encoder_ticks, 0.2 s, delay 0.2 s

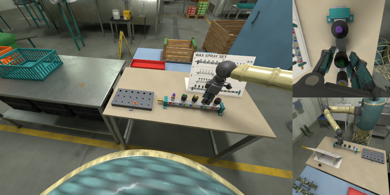R joints 112 60 61 115 96 76 -20, 665 -313 67, 1 1 -100, -94 33 0, 43. Torso joints 641. Base. Camera 128 11 618, 66 10 -74, 15 -99 0
3319,2733,2739,3354,3137,2909,1825,43,641,0,0,2048

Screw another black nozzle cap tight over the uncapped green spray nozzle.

3309,2737,2753,3354,3136,2917,1299,43,640,0,0,2048
